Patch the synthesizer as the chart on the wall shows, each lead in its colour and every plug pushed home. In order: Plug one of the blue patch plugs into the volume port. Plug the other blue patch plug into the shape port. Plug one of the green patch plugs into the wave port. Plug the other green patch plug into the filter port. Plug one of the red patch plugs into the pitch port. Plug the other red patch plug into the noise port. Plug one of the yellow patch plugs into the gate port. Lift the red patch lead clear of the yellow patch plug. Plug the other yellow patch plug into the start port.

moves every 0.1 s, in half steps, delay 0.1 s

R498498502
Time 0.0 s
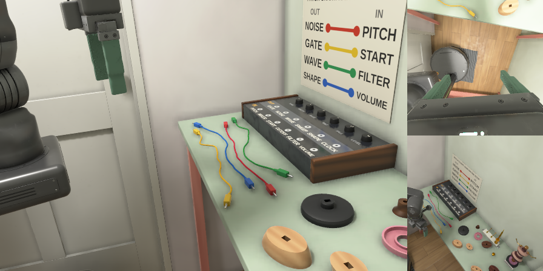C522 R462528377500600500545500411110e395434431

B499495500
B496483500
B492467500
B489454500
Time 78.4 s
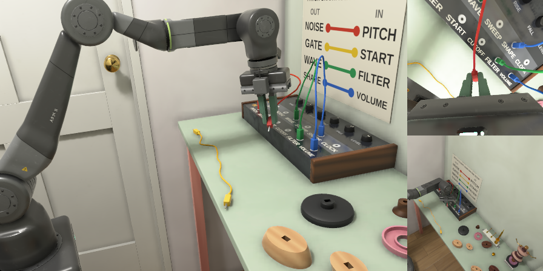C522 R537575448513599502589489455012e438505435

R528480569533510479500
R528482569533510479500
R528482569533510479500
R529480567533510479500
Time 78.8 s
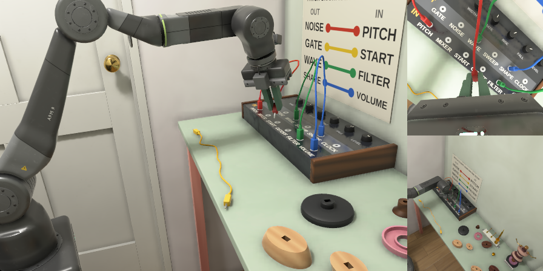C522 R543571463528593524583489446012e435503435

R530482569533512479500
R528488569533512479500
R528492569533510479500
R528502569533510479500
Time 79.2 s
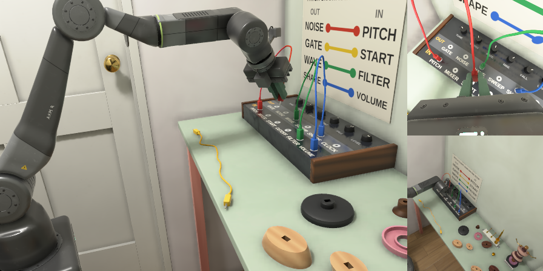C522 R550567478544579542577492436012e434502436

R525516565533510479500
R520534556531510479500
R516544542530508482500
R510542527520506487500
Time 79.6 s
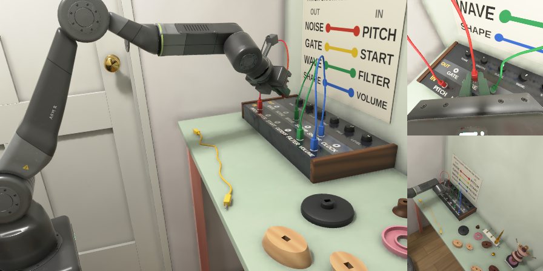C522 R556572493559557557570498429012e436505440

R504530512513504492500
R499512504
hold
hold
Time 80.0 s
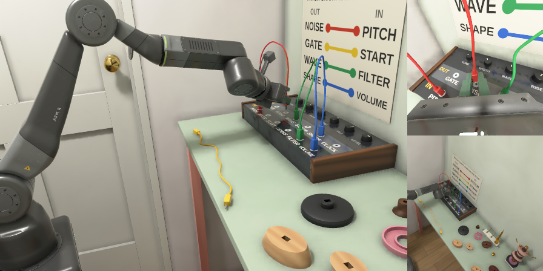C522 R557577495564549560568500427012e438506440

hold
R498502500
R498506500
R498512500
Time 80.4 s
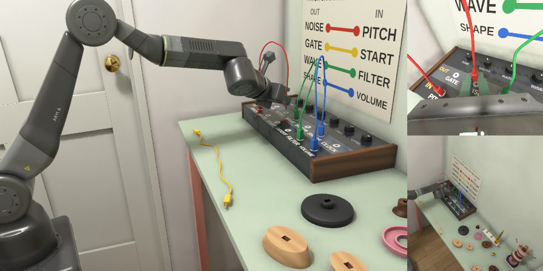C522 R557577495563549560568500427012e438506440

R500516498
R500516498
R498516500
R498520500
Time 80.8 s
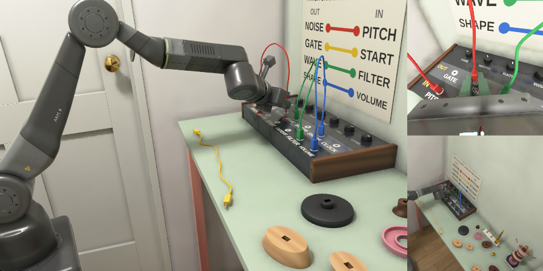C522 R557580495563549560568500427012e439507440

R500524500498500502500
R500524502
R500526502497500505500
hold
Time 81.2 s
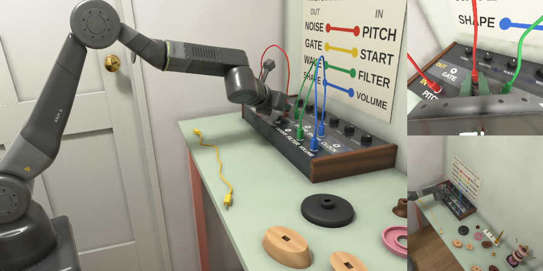C522 R557583495564549560568500427012e440508441

hold
R498508500498500500500
R498496500
R498494500500500500500
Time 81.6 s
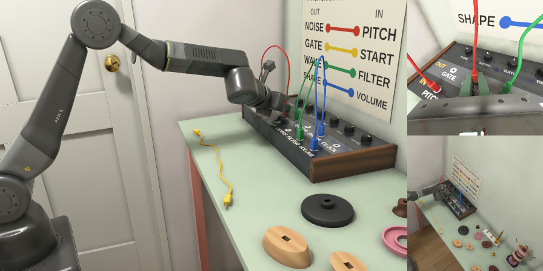C522 R557583495564549560568500427012e440508440

hold
hold
R498498500500500498510
R498500500
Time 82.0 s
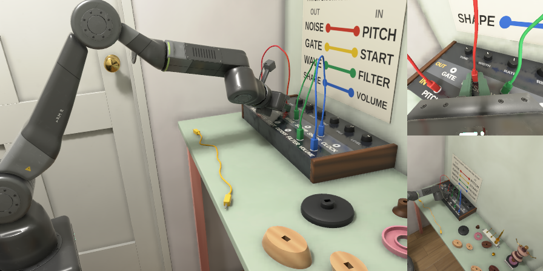C522 R557583495563549560568501427012e440507440

hold
hold
hold
R498496500
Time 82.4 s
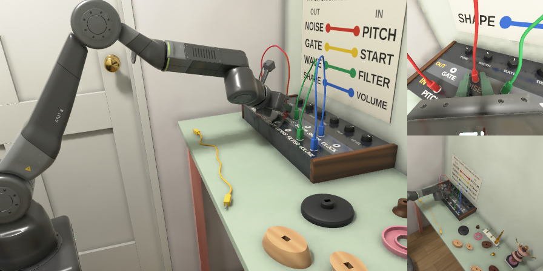C522 R557583495564549559568500427022e440507440

R498496498
R496496499
R493494495
R488490489
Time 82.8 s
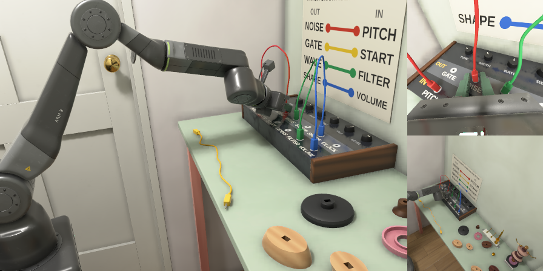C522 R557583495564549559568500427022e440507440

R479486481500500502500
R472482476501502506500
R470480474502506512500
R470482472503510520500
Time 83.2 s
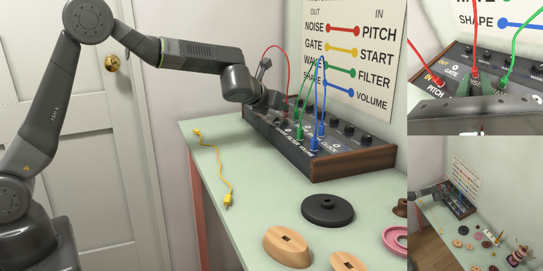C522 R553580492563550559568502427022e436504438

R470482472506514529500
R470484472507516533503
R470484472507516535500
R468486474507518535500
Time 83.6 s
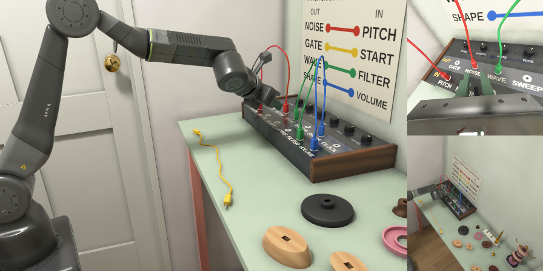C522 R546577485557561555557519420022e429499435

R466486474507518535500
R465488479505516536500
R463490483505516538500
R460492487507516537500
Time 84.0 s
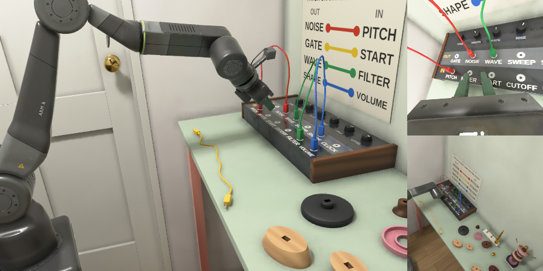C522 R540574480547571552542534416025e427498434

R458496490507516535500
R457498496507516535500
R456500502507516535500
R456500506507516535503
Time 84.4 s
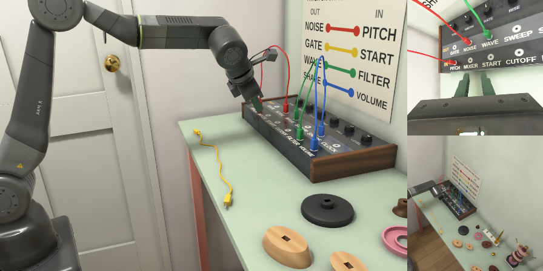C522 R532574478533579551520547414025e425497433

R457502508507516535500
R459504510507516535500
R459504512507516535500
R459506514507516535500
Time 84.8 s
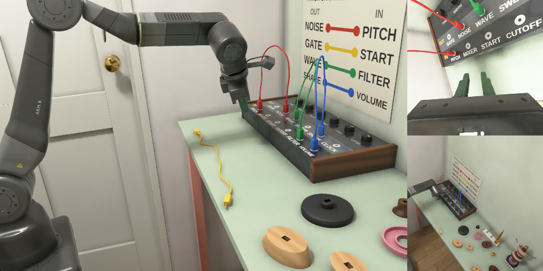C522 R522574480516584552494554416028e425497433

R460506516507516535500
R460508518507516535500
R462508517507516537500
R462510517507516537500
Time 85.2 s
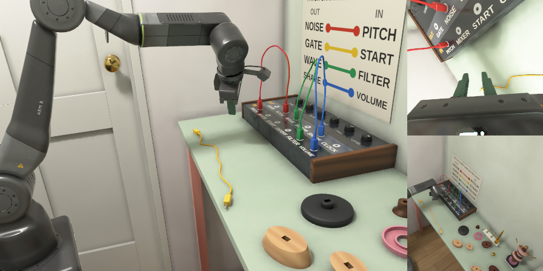C522 R513576484501583555469553421028e426498434

R462510517507516535500
R460510518507516535500
R462510517507516535500
R464512517507516535500
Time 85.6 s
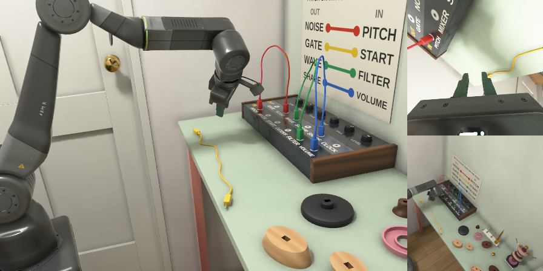C522 R507578487487579559449546427028e428498434

R464514517507516535500
R464516515507516535500
R464518515507516535500
R466518515507516535500
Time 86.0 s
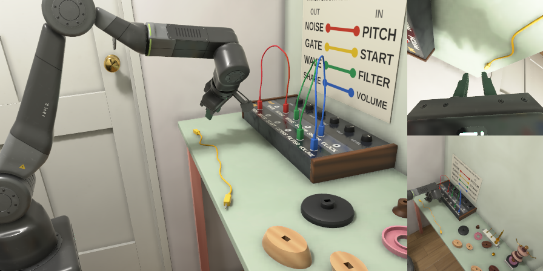C522 R498582491474570566428531438028e431500435

R466522515507516535500
R468524515507516535500
R470524514507516535500
R473524512507516533500
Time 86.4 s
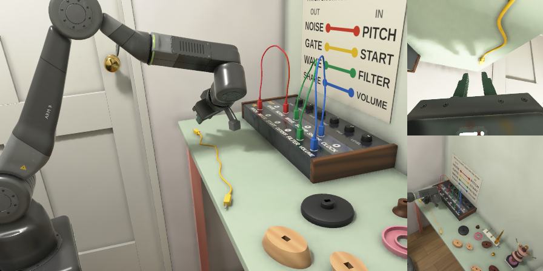C522 R491587495465559573415513449028e434502435

R479520507506512525500
R486512504502506516500
R492504503501502508500
hold
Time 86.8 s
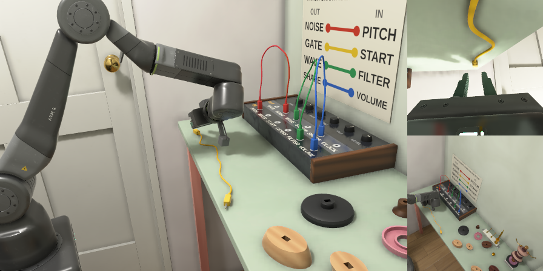C522 R488591496461550577411500455028e437504435

hold
hold
R496506503
R495512507
R491520511
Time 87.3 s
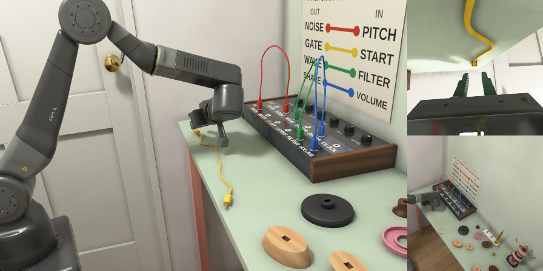C522 R487592497461550577411500455028e437505436

R492526513
R492524513
R493516509
hold
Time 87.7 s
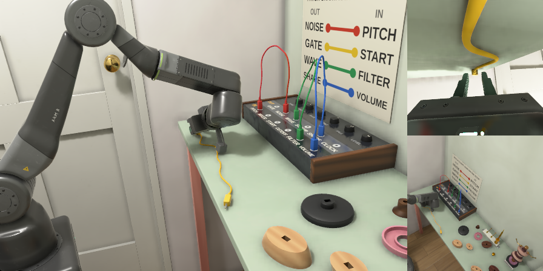C522 R486597499461550577411500455028e439506438

hold
R498500500500500498472
hold
hold
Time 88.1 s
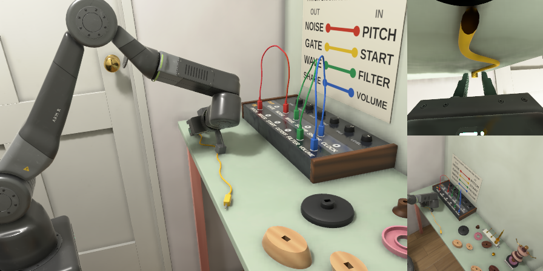C522 R486597500461550577411500455028e439506438

hold
hold
hold
hold
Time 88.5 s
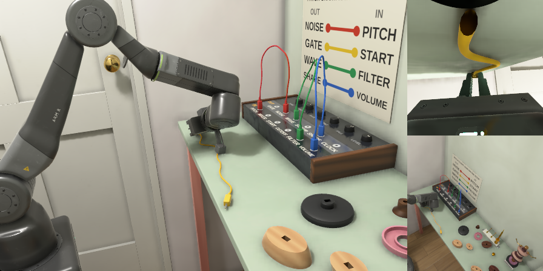C522 R486598500462550577411500455012e439506438

hold
R496490499
R494480497497498496500
R487464496492494489500
R484448498486492484500
R482434500481490478500
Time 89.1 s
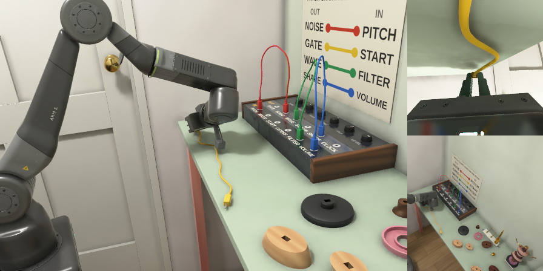C522 R485594499462553575411502454012e435503437

R486428504478486475500
R500432512476486471500
R515440524476486471500
R533452536476486471500
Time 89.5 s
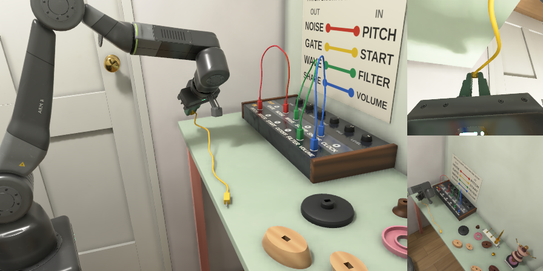C522 R483580500467571562417510445012e422496438

R546466544476486471500
R553480547476486473500
R557488547476486473500
R563494544476486471500
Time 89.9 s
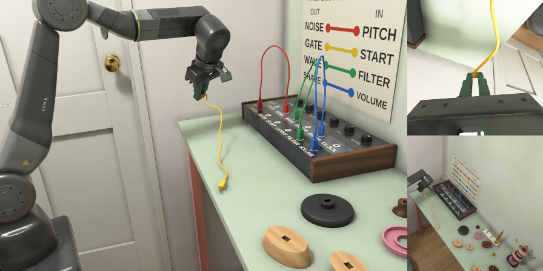C522 R492572509477586545426515434012e422498445

R566498539476486471500
R569500533478486471500
R570502525478486471500
R573504514476486469500
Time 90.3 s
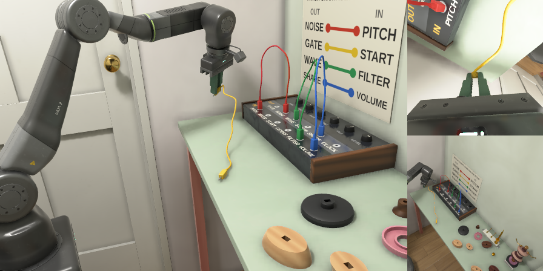C522 R506571518492596527437516424012e429507457

R575506504476486471500
R576508496476486471500
R577510489476484471500
R574510484476484471500
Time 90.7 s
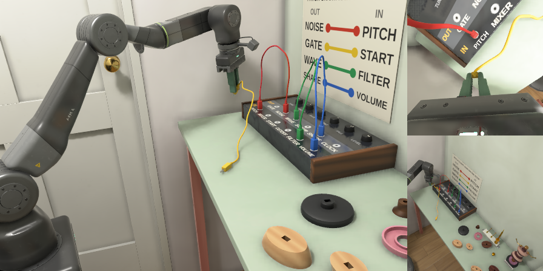C522 R522573519511599510449514415012e436517466

R574512480476486471500
R573512476476486469500
R571512476476486471500
R567510477478488473500
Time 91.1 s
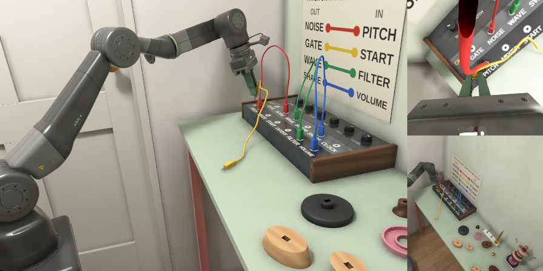C522 R540576515534594493463507407012e442526472

R560510480483488476500
R542506484488492484500
R525502489493496491500
R511500494
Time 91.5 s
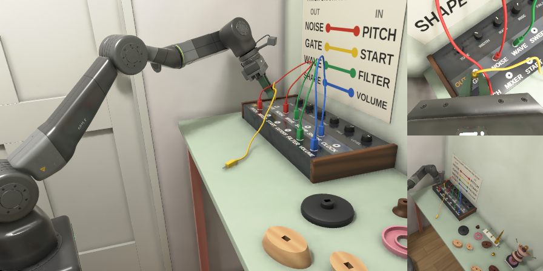C522 R551578512547587486470501405012e445530473

hold
hold
hold
hold
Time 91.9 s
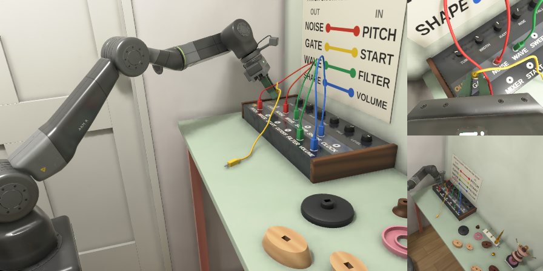C522 R553578512549586485470500405012e445530473

hold
R499498496
hold
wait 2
R498502498
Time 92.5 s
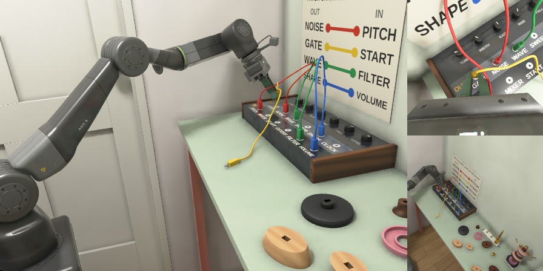C522 R553578511549586485470500405012e445530473

R498508498
R498512500
R498516500
R498518498
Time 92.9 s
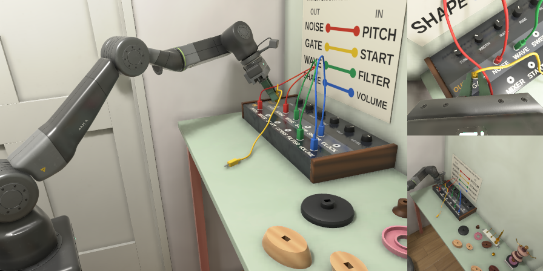C522 R553581512549586485470500405012e445530473

R500516498
R500522498
R500528498
R500528498
